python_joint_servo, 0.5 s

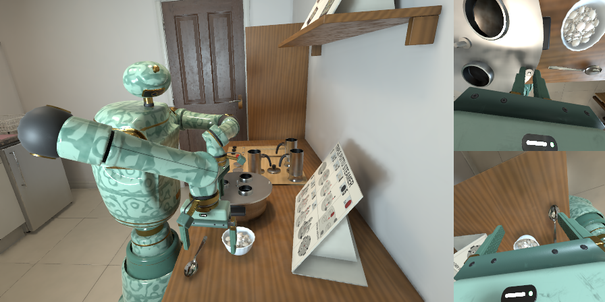R joints 6 118 -11 124 -94 74 -76, 364 -421 961, 0 0 -100, -99 10 0, 110. L joints 96 -13 -86 88 -133 116 -136, 358 -145 952, 0 0 -100, -29 -96 0, 17. Torso joints 277. Base. Camera 474 -916 1388, -10 94 -33, 99 8 -6
right.servo_j([0.104, 2.052, -0.190, 2.164, -1.642, 1.290, -1.333])
right.gripper.move(0.110)
left.servo_j([1.674, -0.223, -1.496, 1.527, -2.320, 2.032, -2.369])
left.gripper.move(0.017)
torso.move(0.277)
base.move(0.000, 0.000, 0.000)

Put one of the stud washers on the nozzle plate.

right.servo_j([0.105, 2.052, -0.191, 2.164, -1.642, 1.289, -1.333])
left.servo_j([1.654, -0.221, -1.512, 1.531, -2.328, 2.013, -2.358])
left.gripper.move(0.028)
